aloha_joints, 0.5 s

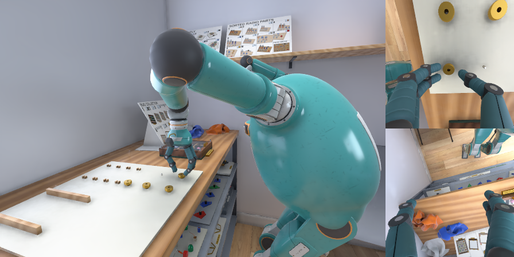R joints 143 116 -83 129 125 -110 -42, 291 -358 245, 0 0 -100, 0 100 0, 126, tips 0 -75 146, 12 74 147, -12 74 147. L joints 125 103 -108 141 -85 72 67, 330 299 41, 0 -1 -100, 99 12 0, 32, tips 0 25 145, 12 -24 147, -12 -24 147. Torso joints 413. Base. Camera -43 822 299, 51 -84 -17, -86 -52 -3
[2.185, 1.805, -1.886, 2.465, -1.485, 1.257, 1.164, 0.25, 0.000, 0.025, 0.145, 0.012, -0.024, 0.147, -0.012, -0.024, 0.147, 2.495, 2.031, -1.452, 2.252, 2.174, -1.924, -0.732, 1.00, 0.000, -0.075, 0.146, 0.012, 0.074, 0.147, -0.012, 0.074, 0.147, 0.413, 0.000, 0.000, 0.000]

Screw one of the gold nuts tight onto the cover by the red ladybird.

[2.143, 1.787, -1.903, 2.464, -1.535, 1.216, 1.181, 0.24, 0.000, 0.023, 0.145, 0.012, -0.022, 0.147, -0.012, -0.022, 0.147, 2.495, 2.031, -1.452, 2.252, 2.174, -1.925, -0.732, 1.00, 0.000, -0.075, 0.146, 0.012, 0.074, 0.147, -0.012, 0.074, 0.147, 0.413, 0.000, 0.000, 0.000]
